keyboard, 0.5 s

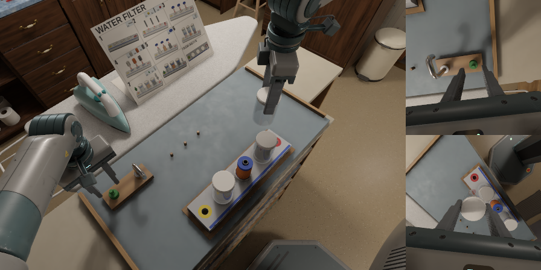R 147 484 424, 0 100 1, -5 1 -100, 58. L -283 636 260, 0 100 0, -71 0 -70, 43. Base. Camera 738, -3 83 55, 100 3 0

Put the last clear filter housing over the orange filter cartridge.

R> a41 f20 s83 q28 x5 L> a1 s1
